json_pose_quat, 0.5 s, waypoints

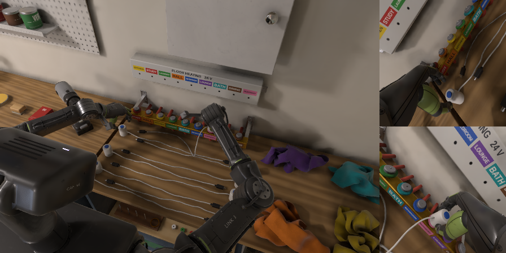R 676 -151 121, 17 -8 -98, 96 23 14, 29, tips 14 25 124, 24 69 126, 6 69 125, -10 43 56, -22 42 50. L 593 244 71, 19 10 -98, -90 41 -14, 51, tips 15 -14 124, 24 -80 125, 6 -80 125, -10 -40 66, -21 -39 59. Base. Camera -60 -299 875, 66 22 -72, 33 -94 1
{"right": {"position": [0.676, -0.151, 0.121], "rotation": [0.089, 0.620, 0.779, 0.022], "gripper": 0.029, "thumb": [0.014, 0.025, 0.124], "index": [0.024, 0.069, 0.126], "middle": [0.006, 0.069, 0.125], "ring": [-0.010, 0.043, 0.056], "little": [-0.022, 0.042, 0.050]}, "left": {"position": [0.593, 0.244, 0.071], "rotation": [0.108, -0.542, 0.834, -0.011], "gripper": 0.051, "thumb": [0.015, -0.014, 0.124], "index": [0.024, -0.080, 0.125], "middle": [0.006, -0.080, 0.125], "ring": [-0.010, -0.040, 0.066], "little": [-0.021, -0.039, 0.059]}, "base": [0.000, 0.000, 0.000]}

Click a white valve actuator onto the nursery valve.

{"right": {"position": [0.676, -0.151, 0.122], "rotation": [0.090, 0.621, 0.779, 0.022], "gripper": 0.053, "thumb": [0.015, 0.013, 0.125], "index": [0.024, 0.081, 0.126], "middle": [0.006, 0.081, 0.125], "ring": [-0.010, 0.042, 0.060], "little": [-0.022, 0.041, 0.053]}, "left": {"position": [0.592, 0.249, 0.034], "gripper": 0.040, "thumb": [0.015, -0.020, 0.124], "index": [0.024, -0.075, 0.125], "middle": [0.006, -0.075, 0.125], "ring": [-0.010, -0.040, 0.065], "little": [-0.021, -0.039, 0.060]}}
